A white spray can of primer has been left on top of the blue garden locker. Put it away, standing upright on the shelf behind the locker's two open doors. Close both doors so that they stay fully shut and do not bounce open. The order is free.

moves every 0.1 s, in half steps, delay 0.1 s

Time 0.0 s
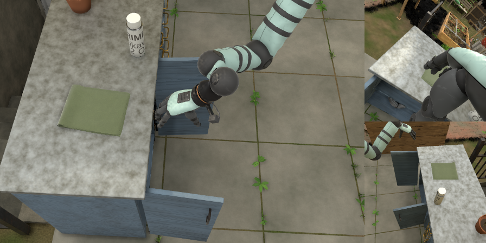C561 R504740383500600500400500504096t515488623i526605624m505606625r484606622l460602603e566724437

hold
R498508513496504498500
R495518535491510493500
R494530560488518491500
R493538574483522487500
R494540580478526487500
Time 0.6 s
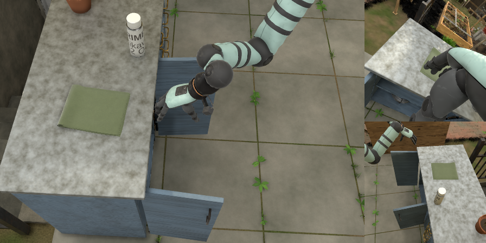C561 R503745392505600492401506514096t515488623i526605624m505606625r484606622l460602603e569727443

R496536579478526490500
R497530574477526493500
R497526569476526495500
R496522568476526495500
R494516564477526497500
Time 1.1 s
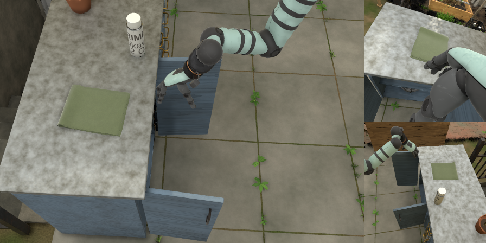C561 R502754411509594468408520534096t515488623i526605624m505606625r484606622l460602603e580734458

R493512562477528500500
R492508561476528503500
R490506562478528506500
R488504563479528508500
R485502565480528510500
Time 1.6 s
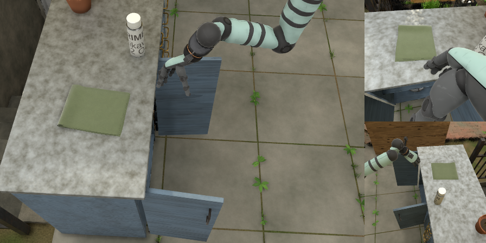C561 R499757428496585447419528552096t515488623i526605624m505606625r484606622l460602603e593736465

R485500565480528510500e548502506
R481498570484530512500e549500504
R481500574487530513500
R478500581488530514500
R477502583489532516500
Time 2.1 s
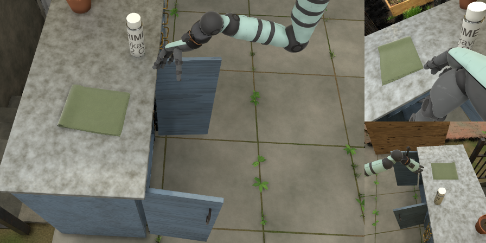C561 R493757446472573438432531567096t515488623i526605624m505606625r484606622l460602603e605737467

R480508584491532517500
R482510587496532516500
R482514592499534514500
R482516592501534513500
R485520593504534514500
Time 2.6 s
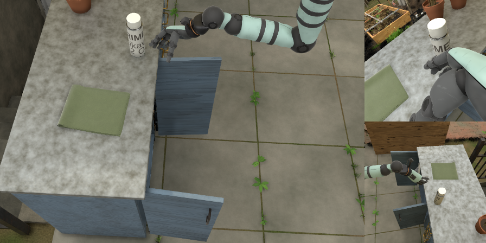C561 R486759470444563447451526583096t515488623i526605624m505606625r484606622l460602603e611737466

R489526595508534514500
R489532595512534512500
R490534592514532508500
R491534587517530506500
R491536580521530504500
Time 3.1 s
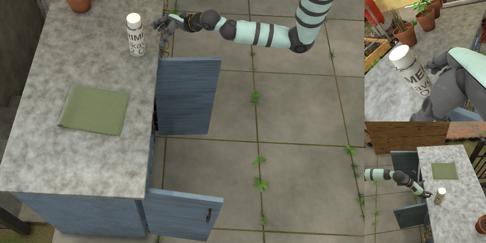C561 R483766498425560473477514596096t515488623i526605624m505606625r484606622l460602603e610737466

R493532562521524499500
R494524541516518500500
R495514524512510500500
R498506508504504500500
hold
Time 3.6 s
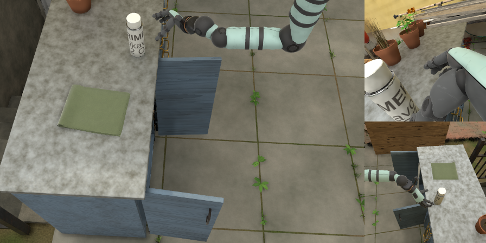C561 R481773511421561495493500600096t515488623i526605624m505606625r484606622l460602603e603737467

hold
R496502498
R477508497t500503501i500497501m500496500r500496500l501497501
R459518497t500505501i500495501m500495500r500495500l501497502
R444520496m500495500r500495500
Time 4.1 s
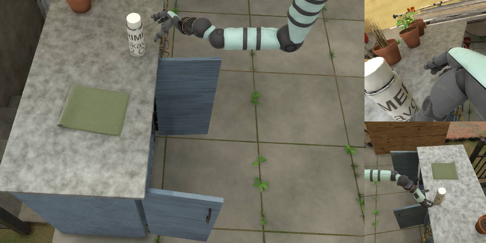C561 R478774511421561495493500600096t515489623i526604625m505604625r484604622l461600604e600737467

R439522495t500504501i500495500m500495500r500495500
R439518495t500506500i500495500m500495500r500495500l500499501
R444512496m500495500r500495500l500498501
R454508497501500497500i500495500m500495500r500495500l501497502
R461504497t500504500i500496500m500495500r500495500l501496502
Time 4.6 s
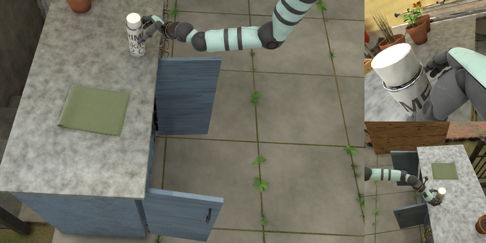C561 R461779510421562495493500600082t515498624i525595626m505596625r485596622l461597606e581734469

R478502499t500505500i500496500m500495500r500495500
Rt500506500i500495500m500495500r500495500
R502502499t500505500m500495500r500495500l501496501
Rt500505500i500496500m500495500r500495500l501496502
Rt500505500i500495500m500495500r500495500l501498501
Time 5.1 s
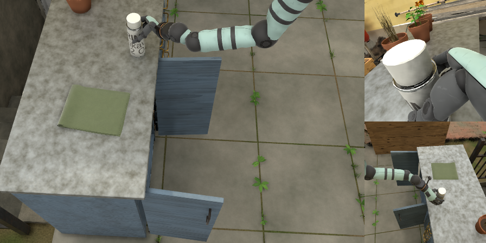C561 R458780510422562495493500600068t515505624i524588626m505588625r486588622l463591608e578734469

Rt500505500m500495500r500495500l501497501
Rt499500500i500495500m500495500r500495500l501494501
Ri500495500m500495500r500495500l502493501
Ri500495500m500499500r500495500l501495500
Rt500499500i500495500m500501500r500495500l501496500
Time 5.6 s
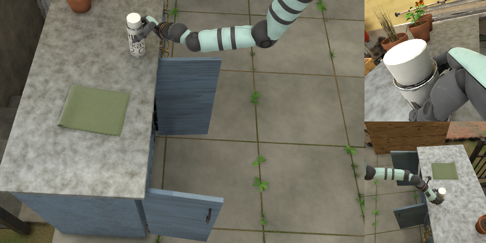C561 R458780510422562495493500600061t515506624i524581626m505583625r486580622l464583609e578734469

R500500500i500495500r500495500l501496500
Rt500506500i500498500m500498500r500499500l501495500
Rt501520499i499493499m500494499r500498500l501495500
Rt502533496i499487498m500491499r500497499
Rt502535494i499484497m500491498r500495499
Rt502535493i499482496m500489498
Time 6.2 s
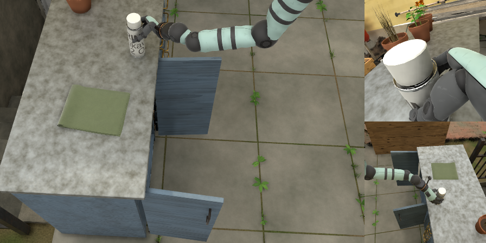C561 R458780510422562495493500600056t515509625i523579625m505582625r486579622l466577609e578734469

R502496499i499481496l500498500
R508478498
R519456496
R542452489498494501500
R568462481498488501500
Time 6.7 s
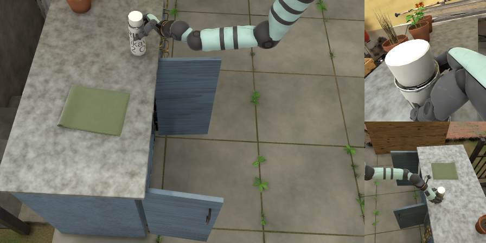C561 R460775509422562495493500600056t514509624i523578625m505582625r486579622l466575609e581734468

R588480476500486500500
R591492474501484502500
R597498475501482502500
R597498475500482500500
R596498473500482500500
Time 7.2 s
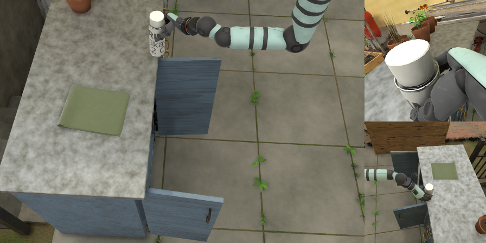C561 R483770502423562484480500598056t514509624i523578625m505582625r486579622l466575609e609737467

R589498473498484501500
R571500479498488501500
R549498485500490500500
R524498493
hold
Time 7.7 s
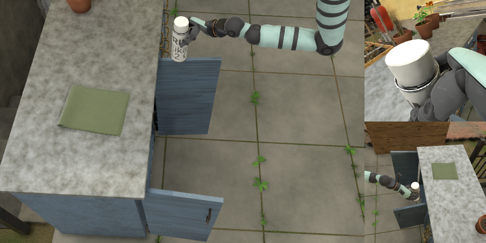C561 R506770495426562474466500594056t514509624i523578625m505582625r486580622l466575609e633732459

R498498501
Rt504534493
hold
hold
hold
R499500503
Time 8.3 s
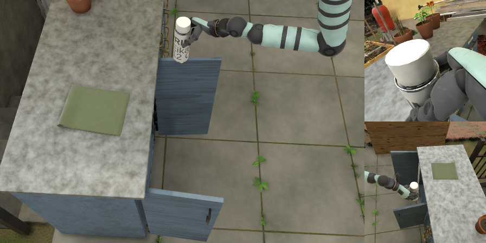C561 R506770495426562473466500594056t514509624i523579625m505582625r486579622l466575609e633732459

hold
hold
hold
B500503500
B501510499
B502521499
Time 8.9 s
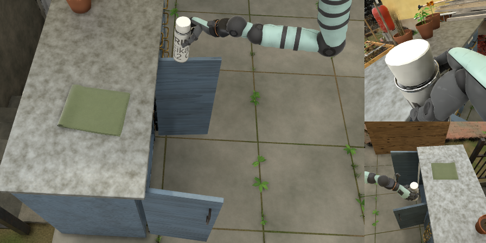C561 R506770495426562473466500594055t514509624i523579625m505582625r486579622l466575609e633732458

B503532498
B504542498
R499498498 B505551497
B505557496
B506562496
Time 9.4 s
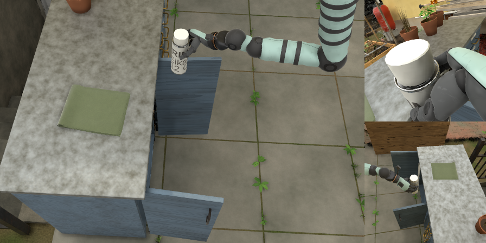C561 R503770474426562474467500594055t514509624i523579625m505582625r486579622l466575609e629732433

B506564496
B506565496
B506563497
Rt505534493 B506560497
B505555497
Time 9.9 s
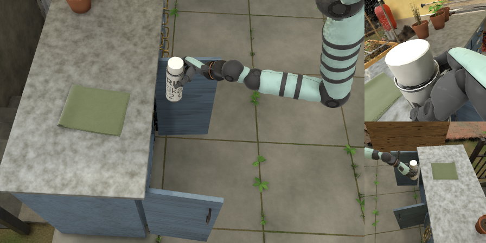C561 R498770443426562475468500595055t514509624i523579625m505582625r486579622l466575609e625732404

B504548497
B503540497
B503530498
B502520499
B501509500
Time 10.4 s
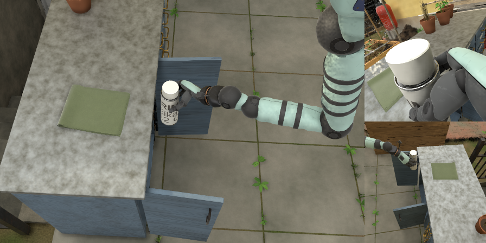C561 R495770418425562476469500595055t516509624i523579625m505581625r486579622l466575609e620732377

hold
Rt502534493
hold
hold
hold
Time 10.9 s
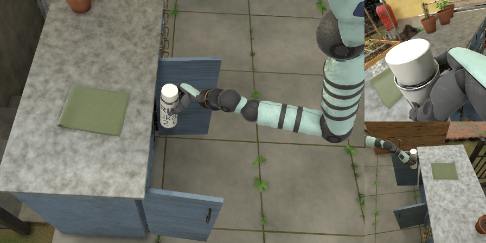C561 R494770418425562476469500595055t515509624i523579625m505581625r486579622l466575609e620732377

R500502500
R500508500e500510500
R500518500e500520500
R500526500e500530500
R500532500e500536500
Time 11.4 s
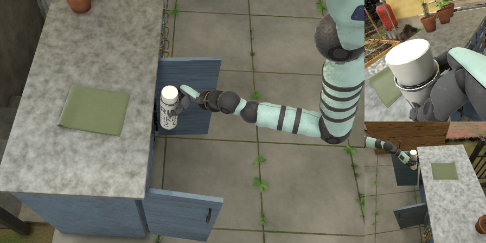C561 R494773417425562476469500595055t515509624i523579625m505581625r486579622l466575609e620734377

R500540500e500540500
R500546500e500540500
R500548500e500540500
R500544500e500540500
R500538500e500540500
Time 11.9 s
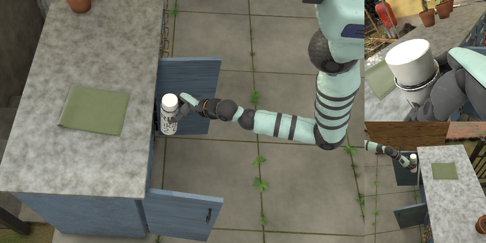C561 R494787417425562476469500595055t515509624i523579625m505581625r486579622l466575609e620747377

R500538500e500540500
R500540500e500540500
R500536500e500540500
R500536500e500540500
R501538502e500540500
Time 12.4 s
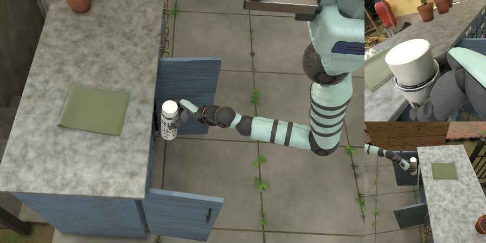C561 R494798417425562476469500595055t515509624i523579625m505581625r486579622l466575609e620758377

R501540502e499540498
R500538500e500540500
R500536500e500540500
R500538500e500540500
R500538500e500540500
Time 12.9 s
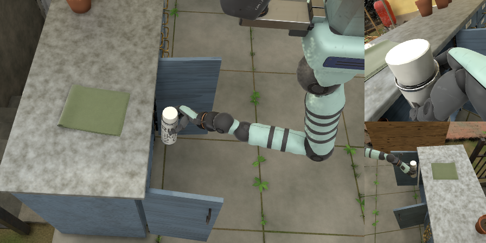C561 R495808417425562476469500595055t515509624i523579625m505581625r486579622l466575609e620767377

R500536500e500540500
R498538501t502534493i499482497e500540500
R500542500e500540500
R500538500e500540500
R500536500e500540500
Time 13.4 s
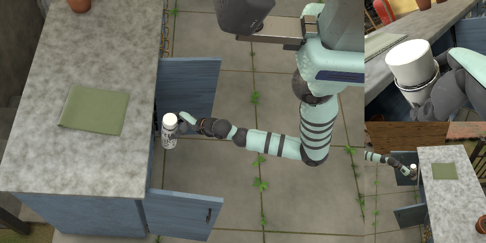C561 R494820417425562476469500595055t514510624i523579625m505582625r486579622l466575609e620780377

R500538500e500540500
R500538500e500540500
R500538500e500540500
R500540500e500540500
R500538500e500540500
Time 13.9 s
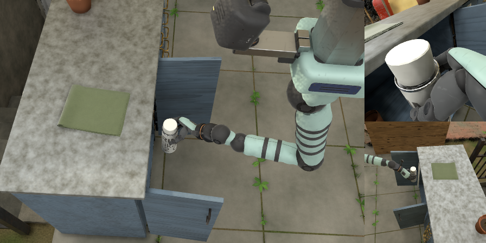C561 R494830417425562476469500595055t514510624i523579625m505582625r486579622l466575609e620789377

R500538500e500540500
R500536500e500540500
R501530502e502540499
R501520502e502534499
R500512500e500520500
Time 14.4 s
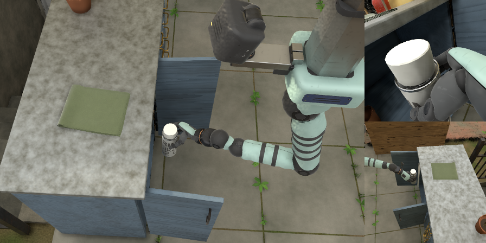C561 R495840418425562476469500595055t514510624i523579625m505582625r486579622l466575609e620800377

R500506500
hold
hold
hold
R495526508
R489556516500502500500
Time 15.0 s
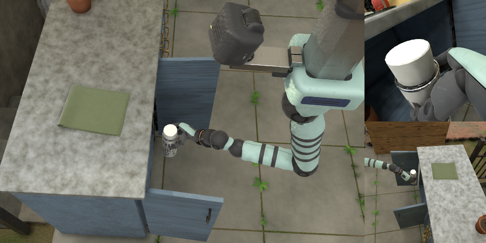C561 R495841418425562476469500595055t514510624i523579625m505582625r486579622l466575609e620803377

R469572523
R448574526500502500500
R426560525
R412544520500502500500
R404532515
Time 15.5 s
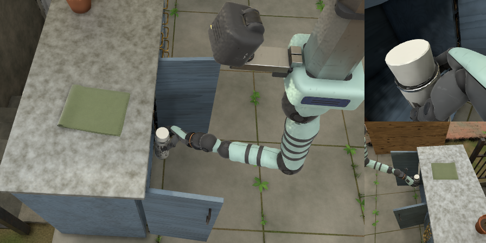C561 R483859423425562477471500596055t514510624i523579625m505582625r486580622l466575609e606807381

R401524514
R401522514502502499500
R403522513
R405524512499502498500
R409528512
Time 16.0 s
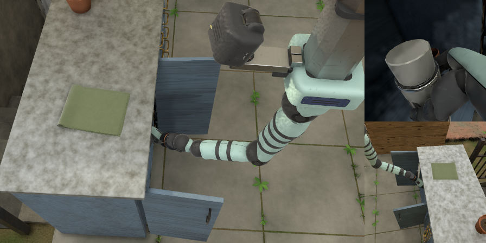C561 R456867427424562478472500596055t514510624i523579625m505582625r486580622l466575609e577807389

R433538509
R461546505t504534493i499482497r500495499
R489542502
R498526501
R503512501
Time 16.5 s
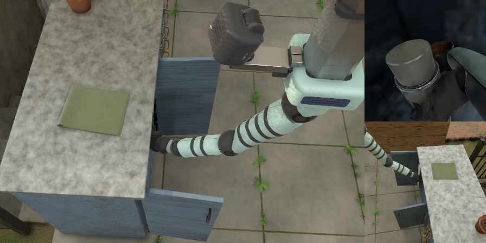C561 R441877429424562478472500596055t515510624i523579625m505582625r486580621l466575609e552799395

R503506501
hold
hold
Rt501526496i499486498m500492499r500496500
R504502500t500509500i500495500m500497500r500499500
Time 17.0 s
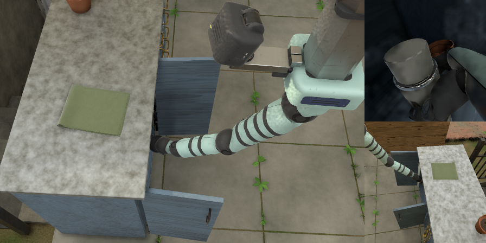C561 R440878429424562478472500596056t516510624i523579625m505582625r486579621l466575609e551799395

Rt500499500i500501500m500501500r500501500
Rl500501500
Ri500501500m500501500r500501500l500502500
R505500501t500501500i500501500m500501500r500502500
R526492508t500498500i500503500m500503500r500503500l499504500
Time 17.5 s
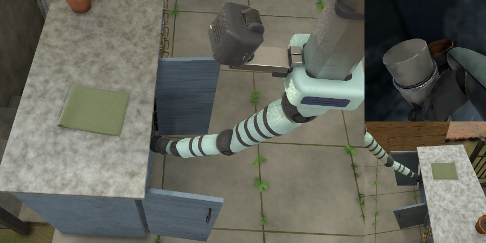C561 R441878429425562478472500596060t516507624i524581626m505583625r486580621l466576609e551799395

R551486516t500495500i501508500m500506500r499507500l498508500
R579480523t499493500i501512500m500509500r499510500l497513499
R590474526t499492500i501512500m500511500r499511500l497514498
R590470530501504502500t499492500i501510500m500511500r499511500l497512497
R588466534500508500500t500492500i501509500m500511500r499509500l498510496
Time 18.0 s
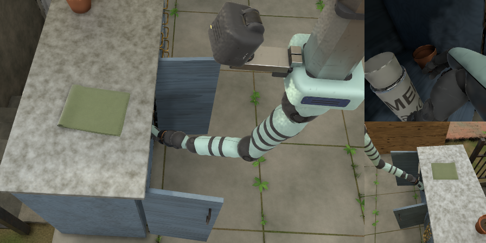C561 R459873435425562479473500596080t515499624i525594626m505594625r485592621l463592608e572806392

R588460538500510500500t500492499i501508500m500510500r499508500l498508496
R587456541500512500500m500506500r499507500
R586454542500512500500m500502499
R582454544500514500500
R585454545501514497500
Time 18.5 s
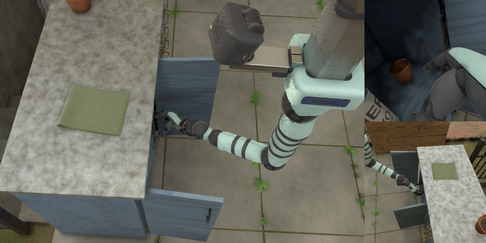C561 R483861446423563487483501599096t515490624i526602626m505604625r484604622l461599605e594808384

R585456545501514497500
R584456543500514500500
R584454543500514500500
R585454545501514497500
R585456545501514497500
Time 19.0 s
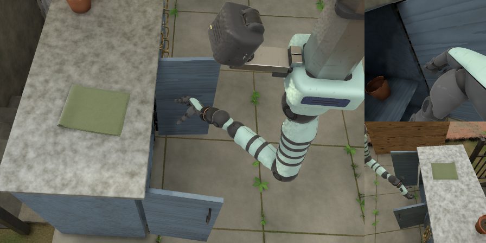C561 R507848459423564497497501600096t515489623i526602626m505604625r484604622l461599605e603806372

R585454545500514500500
R584454543499514498500
R584454543501514497500
R585456545501514497500
R585456545499514498500
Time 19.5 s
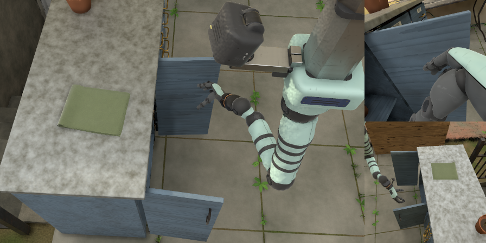C561 R531836471425566508511500599096t515489623i526602626m505604625r484604622l461599605e597805364

R583454546500514500500
R584454548502514499500
R582456549501514497500
R569462557499512498500
R554468568499510498500
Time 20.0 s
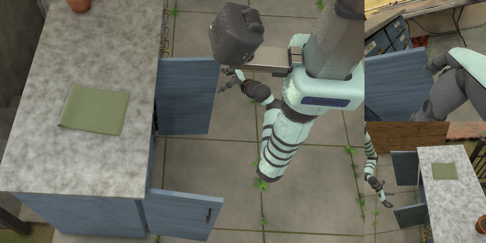C561 R554823485428567518524500597096t515489623i526602626m505604625r484604622l461599605e588807372

R536478576
R515488580500502500500
R493496574
R472502563500498500500
R456508540500496500500
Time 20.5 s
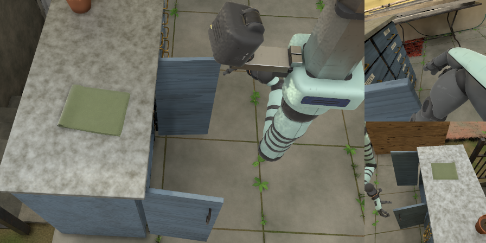C561 R559819505428567520527500596096t515489623i526602626m505604625r484604622l461599605e592808393

R445510517501494502500
R441512486501492502500
R446512464501492502500
R459508447501492502500
R473506435501494502500
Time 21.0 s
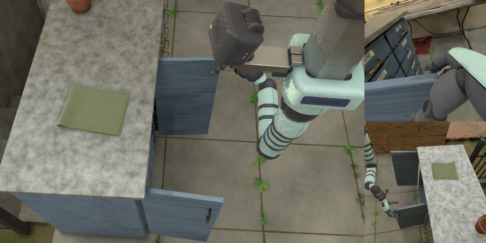C561 R544822504426566515520500598096t515489623i526602626m505604625r484604622l461599605e591808395

R484504426501494502500i500502499
R489504416499494503500
R486502410499492503500i500502499
R480500407499490503500i500504499m500500501
R471502403499490503500i501506498
